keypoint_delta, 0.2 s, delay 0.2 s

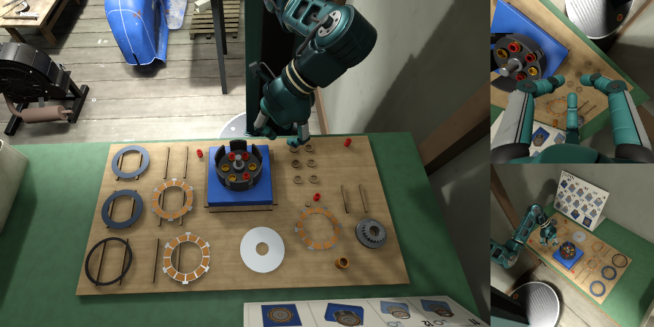R 76 490 331, 4 100 4, 98 -4 17, 30, tips 0 -23 153, 20 12 153, -20 12 152. Base. Camera 1450, -1 89 46, 100 1 0

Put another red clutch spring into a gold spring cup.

R589520525502502478506501499t500500500i500500500m500500500 B500500500
